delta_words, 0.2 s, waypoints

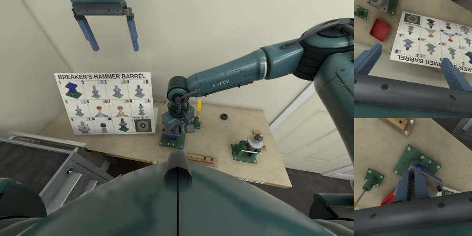R 5 417 280, 0 100 1, -82 1 -57, 8. L -182 136 393, 0 100 0, -100 0 0, 110. Base. Head 0 50. Camera 543, 0 77 64, 100 0 0

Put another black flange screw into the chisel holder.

R left 1 near 1 tipaway 0 open 12 L right 0 B501500500 E500499
